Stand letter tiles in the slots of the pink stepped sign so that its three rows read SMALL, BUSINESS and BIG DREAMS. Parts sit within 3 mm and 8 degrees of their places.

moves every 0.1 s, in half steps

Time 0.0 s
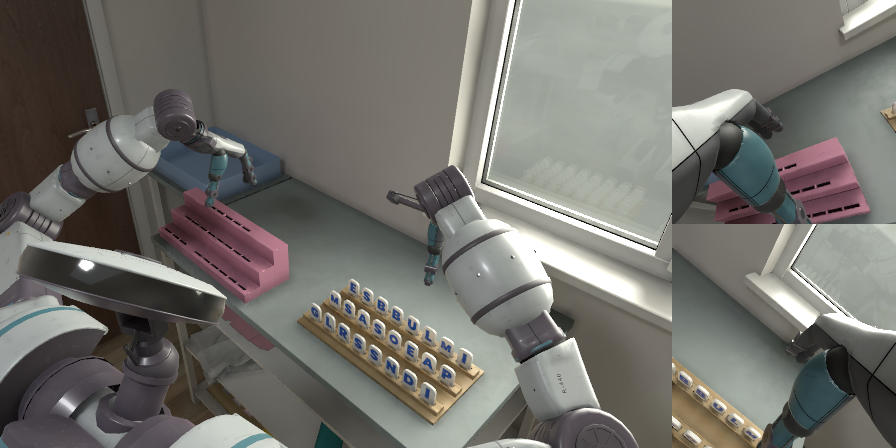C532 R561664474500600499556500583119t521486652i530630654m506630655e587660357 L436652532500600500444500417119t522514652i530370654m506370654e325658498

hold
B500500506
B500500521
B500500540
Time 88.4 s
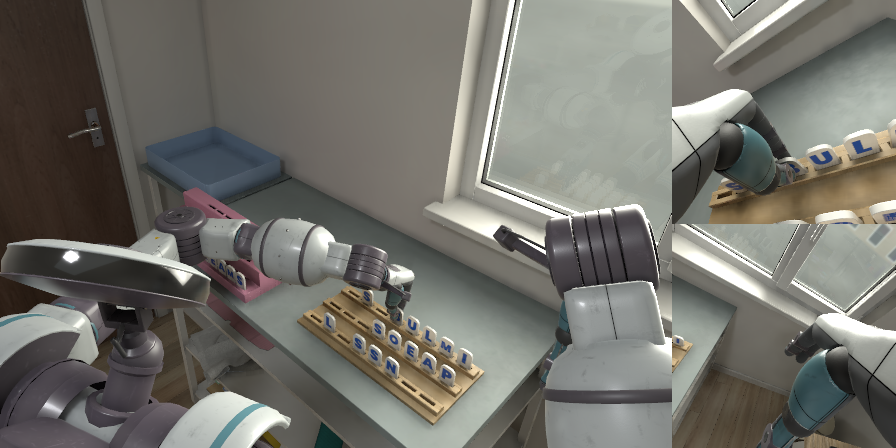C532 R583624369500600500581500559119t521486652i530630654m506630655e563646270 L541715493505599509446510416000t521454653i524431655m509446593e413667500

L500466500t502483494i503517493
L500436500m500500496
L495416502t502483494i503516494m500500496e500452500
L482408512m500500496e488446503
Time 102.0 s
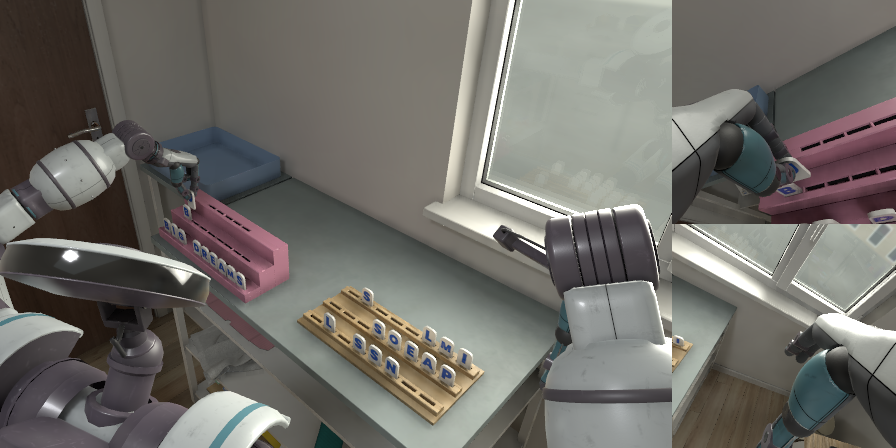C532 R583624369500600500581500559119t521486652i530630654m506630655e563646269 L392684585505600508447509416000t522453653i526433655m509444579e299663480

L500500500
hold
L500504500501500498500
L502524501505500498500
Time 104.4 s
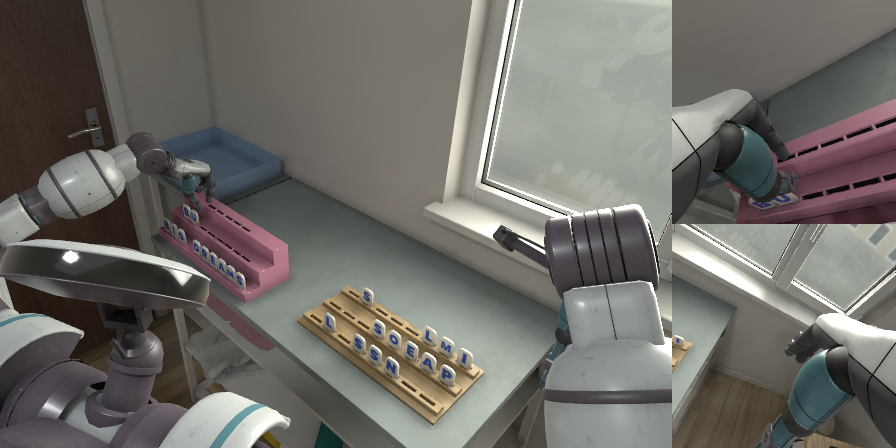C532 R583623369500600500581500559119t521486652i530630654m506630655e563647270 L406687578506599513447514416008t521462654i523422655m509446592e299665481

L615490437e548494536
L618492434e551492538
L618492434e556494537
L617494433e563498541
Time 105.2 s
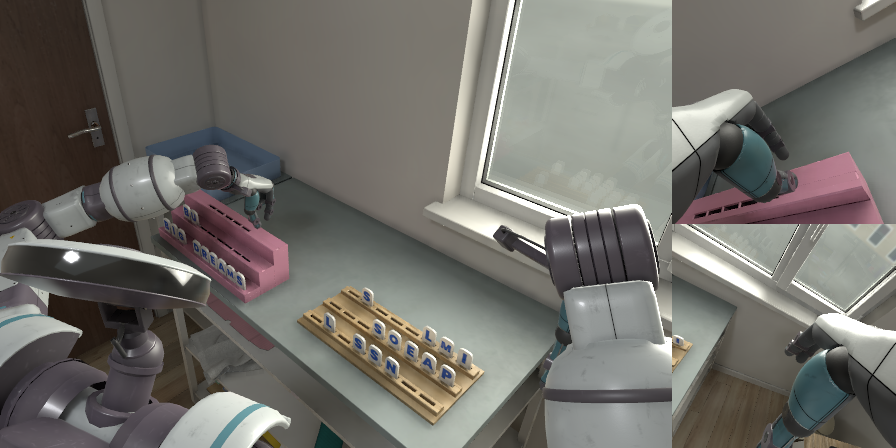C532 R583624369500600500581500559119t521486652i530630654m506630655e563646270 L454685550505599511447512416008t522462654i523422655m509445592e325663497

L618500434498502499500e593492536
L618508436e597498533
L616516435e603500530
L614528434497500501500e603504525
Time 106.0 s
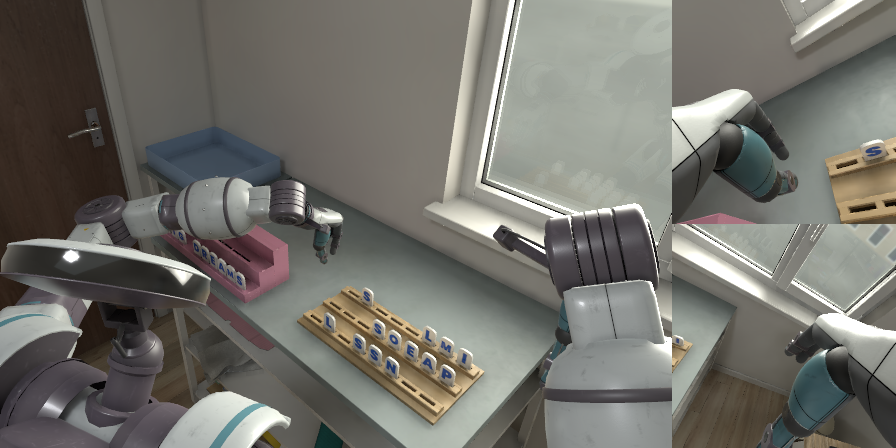C532 R583623369500600500581500559119t521486652i530630654m506630655e563646270 L500696524505599509447510416008t522462654i523422655m509445592e367664507

L610548439e611518500
L599542443e597518497
L585536450e588516493
L562526464498500499500e564512493
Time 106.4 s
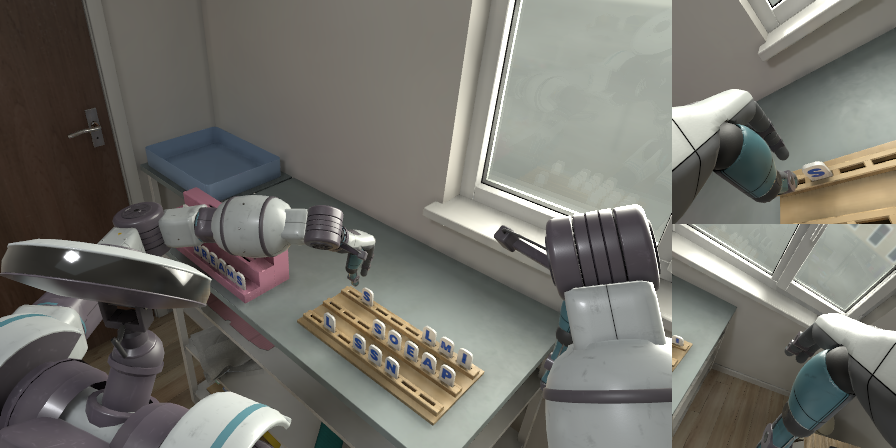C532 R583624369500600500581500559119t521486652i530630654m506630655e563646270 L520704513505599509447510416008t522462654i523422655m509445592e387668506

L541518476
L517508490
hold
hold
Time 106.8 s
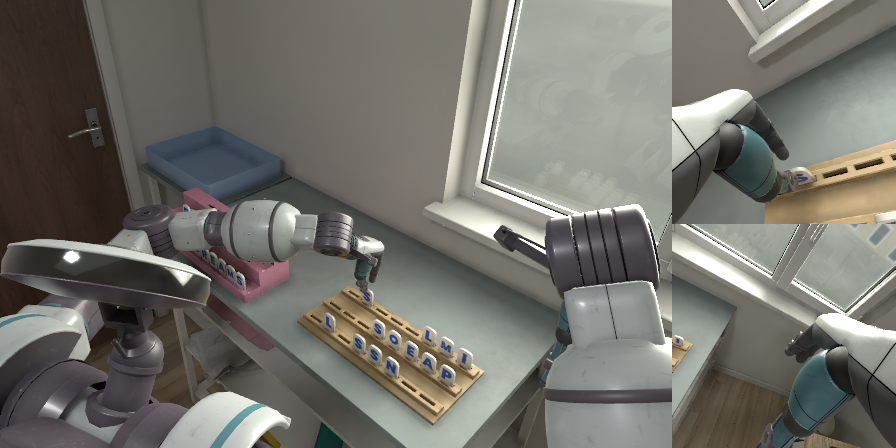C532 R583624369500600500581500559119t521486652i530630654m506630655e563646270 L523706511505600508447509416008t522462654i523422655m509445592e393669505

hold
L500520500
L502540501t500496500i500502500
L500548500t500493500i501506500
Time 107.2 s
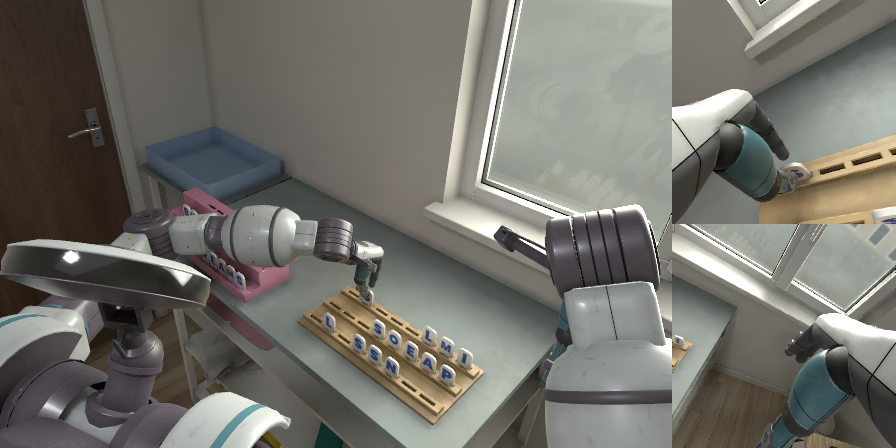C532 R583624369500600500581500559119t521486652i530630654m506630655e563646270 L523711511505600508447509416006t522461654i523423655m509445592e393672505

L499536502503500499500t500493499
L500522500t500493499i501506500
L500508500t500494500i501506500
Lt500496500i501506500
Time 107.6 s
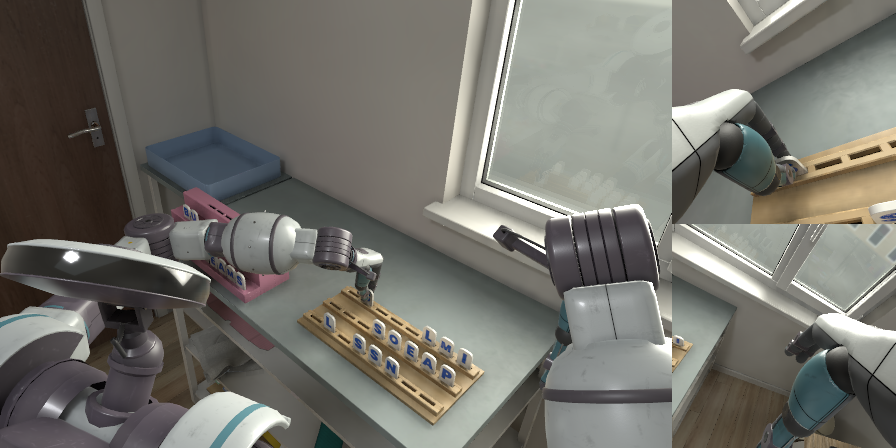C532 R583623369500600500581500559119t521486652i530630654m506630655e563646270 L523715511505599509447511416000t522453654i524429656m509445592e392675505

Lt500501500i500502500
Lt500494497i501507497m500500499
L500498500t501487495i502513495m500501496
L500484500t502482493i503517493e502484501
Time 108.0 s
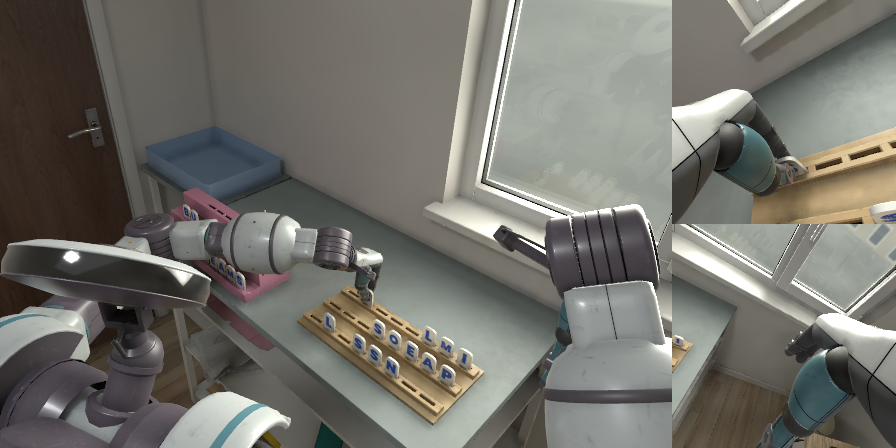C532 R583624370500600500581500559119t521486652i530630654m506630655e563646270 L523715511505599509447511416000t521452653i525432655m509446590e392675505

L497464501m500500496e497474503
L485442509m500500496e485466504
L467430516m500500496e469464506
L437424534t502484495m500500496e442462507
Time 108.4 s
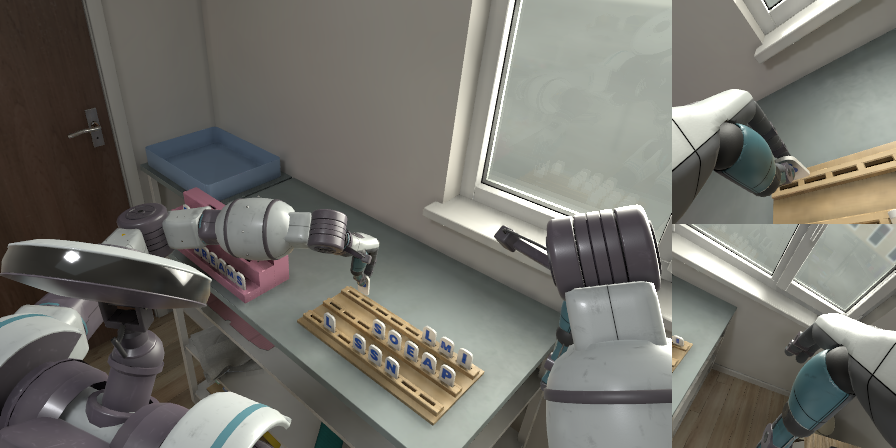C532 R583624369500600500581500559119t521486652i530630654m506630655e563646270 L519702513505599510447511416000t522452652i525432655m509446585e390668506

L411430549e409468508
L394436558m500500496e395474505
L389438560e391478500
L389442559e393478495
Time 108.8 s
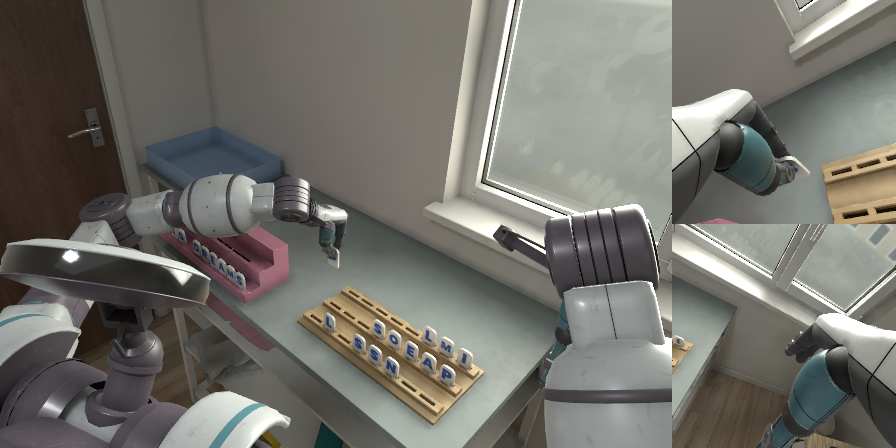C532 R582624369500600500581500559119t521486652i530630654m506630655e563646269 L497689525506599510447511416000t521452653i525432655m509446581e370663507

L391442559m500499498e397478490
L390442561e402478485
L386450561e401482481
L383464563e401490476
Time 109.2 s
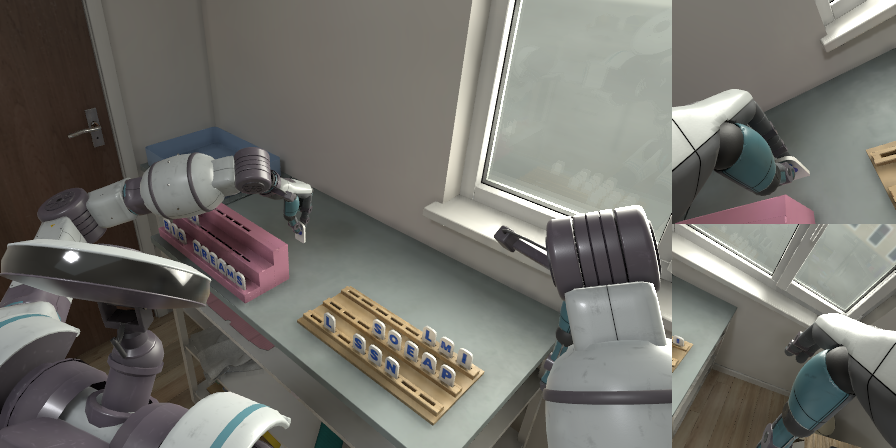C532 R583624369500600500581500559119t521486652i530630654m506630655e563646269 L475679537505599509447511416000t521452653i525432655m509445579e349659504

L381478564e401500472
L380494565e403508468
L379498567e402510464
L377504566e408512462
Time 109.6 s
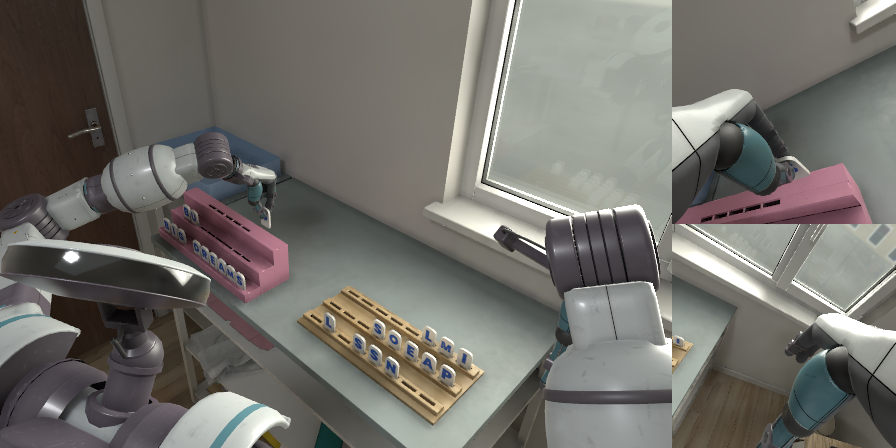C532 R583624369500600500581500559119t521486652i530630654m506630655e563647270 L450677550505599509447511416000t521452653i525432655m509445579e328660498

Re500498500 L377504566e413510460
L380506565e422510459
L380504565e427506457
L379514563e431508457
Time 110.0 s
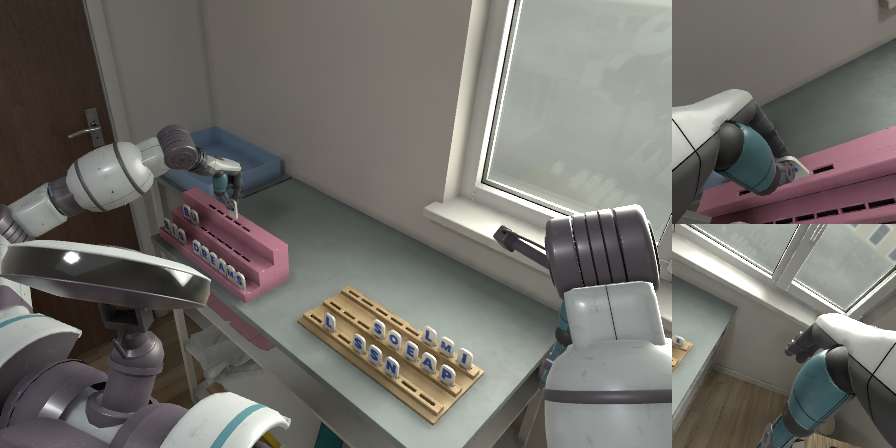C532 R583623369500600500581500559119t521486652i530630654m506630655e563647270 L425678564505599509447510416000t521452653i525432655m509445579e312662490

L382514564e438508458
L392524558e452512466
L408524551500498500500e457510468
L431524538
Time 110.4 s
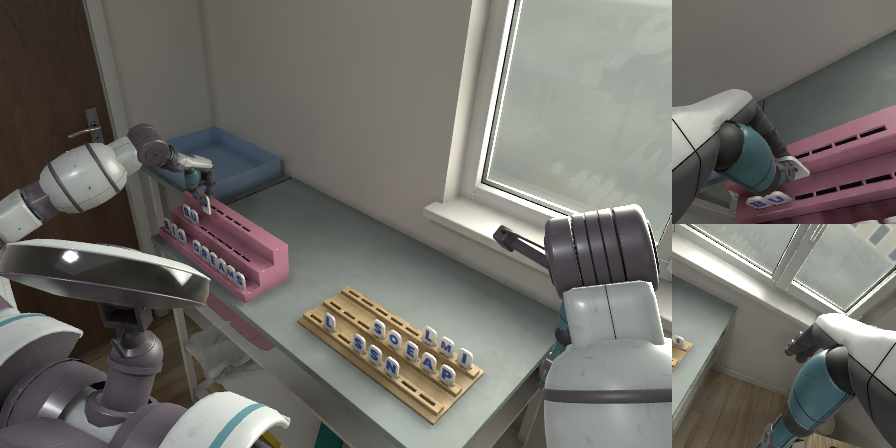C532 R582624369500600500581500559119t521486652i530630654m506630655e563646269 L404683575505599509447510416000t521452653i525432655m509445579e301664482

L457514525
L480506511
hold
Lt503484494m500499499
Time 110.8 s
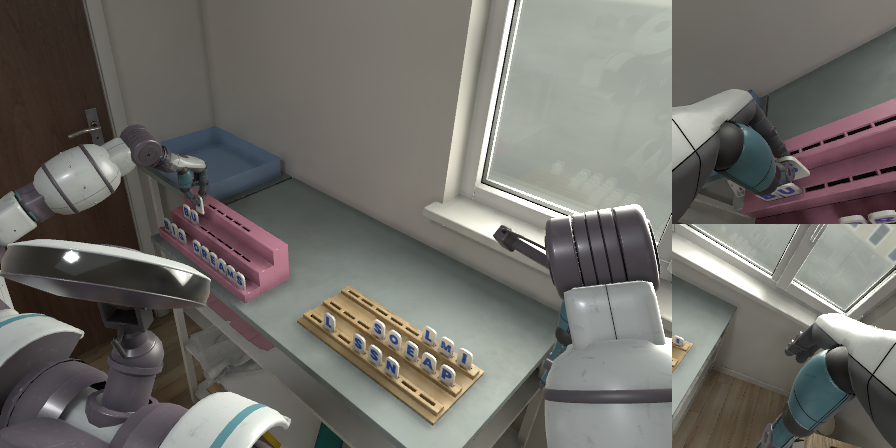C532 R583624369500600500581500559119t521486652i530630654m506630655e563646269 L400684577505599509447510416000t521452653i525432655m509445579e299664480

hold
L500500500
hold
L500514500
L501536498503502499500
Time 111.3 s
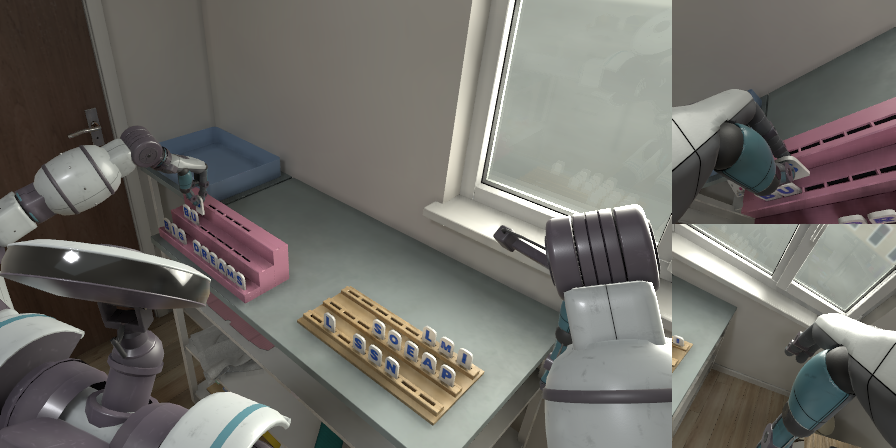C532 R583624369500600500581500559119t521486652i530630654m506630655e563646270 L400686577505599509447510416000t522452653i525432655m509444578e298665480

L501556498504504500500
L498560499503502499500
L500552500
L500540500
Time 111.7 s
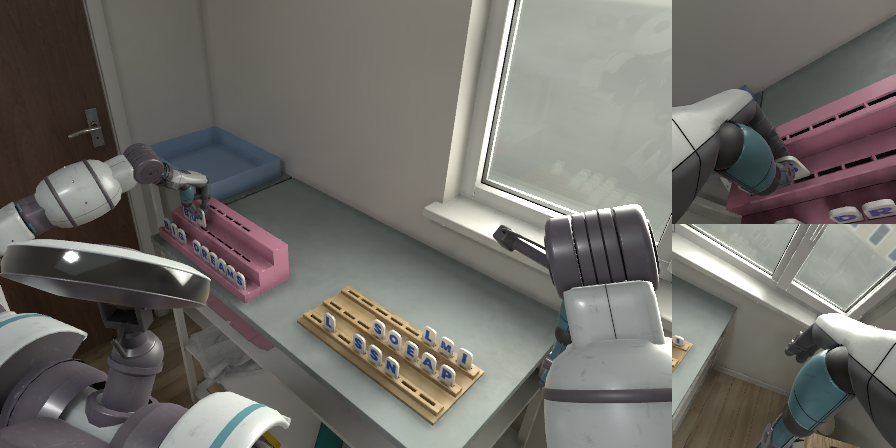C532 R583623369500600500581500559119t521486652i530630654m506630655e563646269 L400697577506599511446512417000t522452653i525432655m509444578e296668478

L501532498t502492497i501508497
L500526500t500499500i500501500e495500496
L500520500t500501500i500499500
L500510500
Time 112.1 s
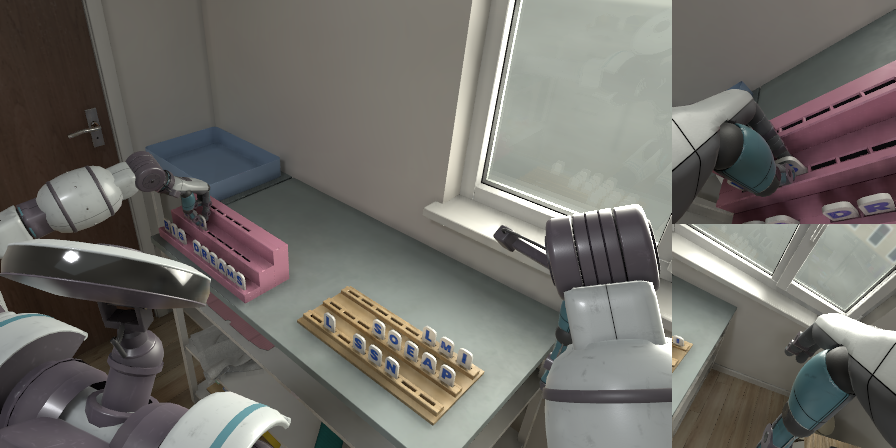C532 R583624369500600500581500559119t521486652i530630654m506630655e563646269 L400702577506599511446512417000t521454653i525430655m509444578e296669478

Lt500501500i500499500
hold
Lt500505500i499495500m500500501
Lt500506500i499494499m500501506
L500488500t500505500i499495500m500501505
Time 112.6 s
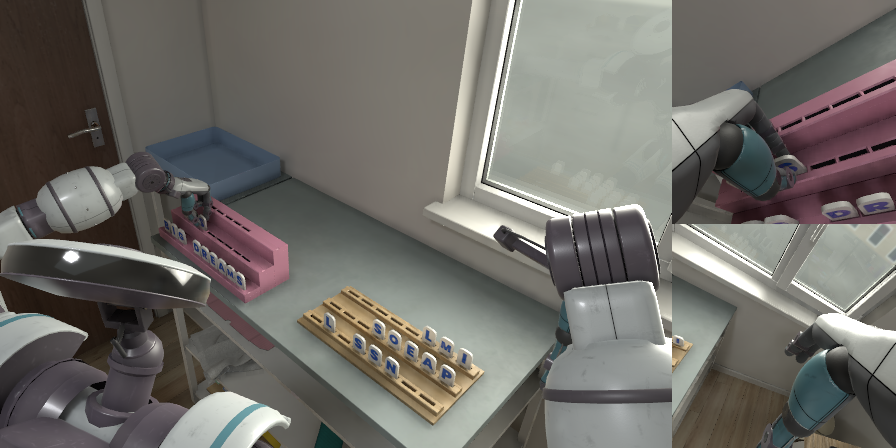C532 R583624369500600500581500559119t521486652i530630654m506630655e563646269 L400702577506599511446512417003t521459653i524425655m509445582e295669478

L500468500t500502500m500501508
L506448496t500502500i499498500m500499505
L517438490i500499500m499498505
L542446473i500499500m500500503
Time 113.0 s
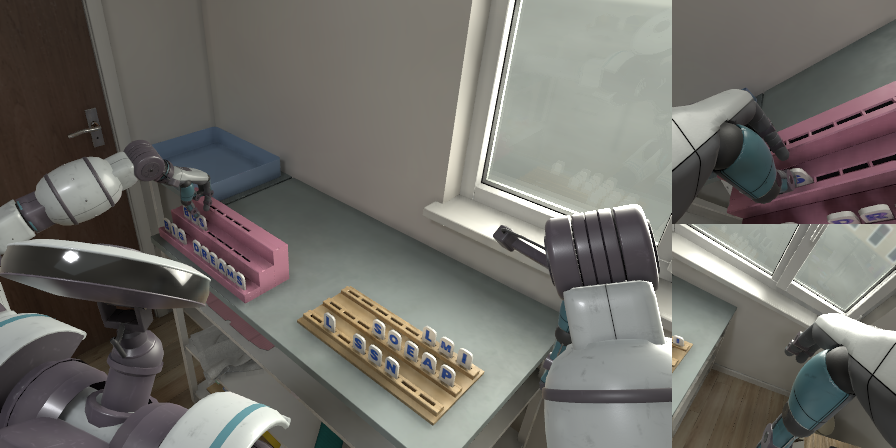C532 R583623369500600500581500559119t521486652i530630654m506630655e563646269 L402691576506599511446512417007t521461653i524422655m509444589e297667479

L574464451m500500503e527486523
L597484433e536490529
L608490427m500500502e541494531
L612492422e555496539
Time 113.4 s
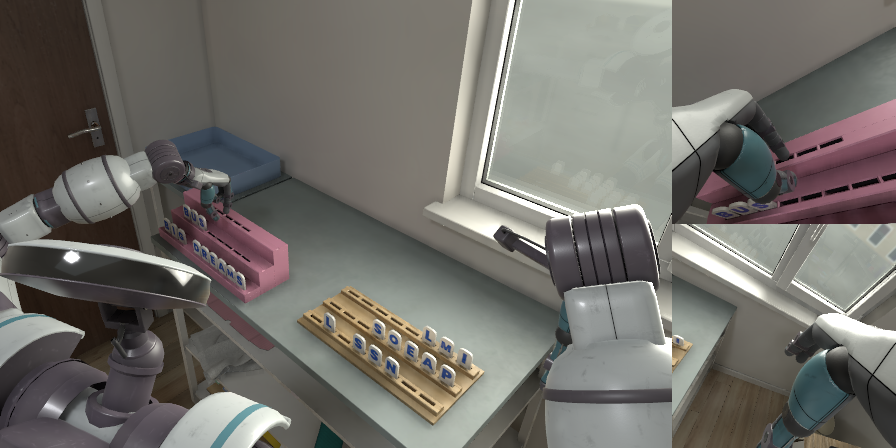C532 R583623369500600500581500559119t521486652i530630654m506630655e563646270 L422687563506599511446512417007t521461653i524422655m509444591e303666484

L615490421m500501501e560496542
L615496421m500501501e569496543
L616490424e575492544
L614494423e586492544
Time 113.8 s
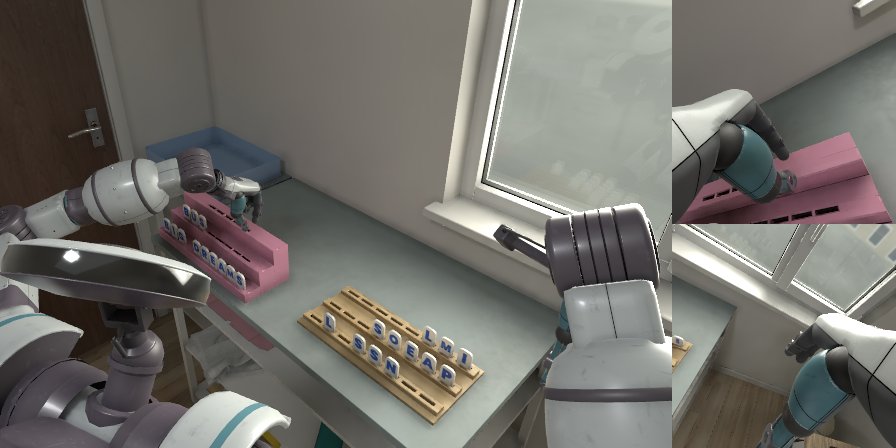C532 R583624369500600500581500559119t521486652i530630654m506630655e563646269 L445686547506599511446512416007t521461653i524422655m509445593e317664492

L614498423497500501500e592494544
L614498423e595494542
L614504423e603492539
L614508423e609498535
